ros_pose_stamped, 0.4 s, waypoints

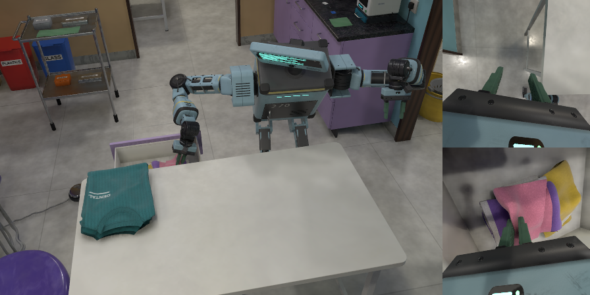R 286 -583 715, 17 -36 -92, 10 -92 38, 10. L 424 384 1028, 37 -3 -93, -9 -100 0, 55. Base. Camera 1879 -402 2172, -76 2 -65, 6 100 -5
right_pose: {position: {x: 0.2860, y: -0.5827, z: 0.7152}, orientation: {x: 0.977, y: 0.064, z: 0.074, w: 0.187}}
right_gripper: {position: 0.0103}
left_pose: {position: {x: 0.4240, y: 0.3840, z: 1.0283}, orientation: {x: 0.981, y: -0.044, z: 0.188, w: 0.009}}
left_gripper: {position: 0.0546}
base: {forward: 0.0000, left: 0.0000, turn_left: 0.000}

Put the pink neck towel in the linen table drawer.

right_pose: {position: {x: 0.2857, y: -0.5727, z: 0.7085}, orientation: {x: 0.977, y: 0.064, z: 0.075, w: 0.187}}
right_gripper: {position: 0.0063}
left_pose: {position: {x: 0.4238, y: 0.3839, z: 1.0291}, orientation: {x: 0.981, y: -0.044, z: 0.189, w: 0.009}}
base: {forward: 0.0004, left: -0.0005, turn_left: 0.000}
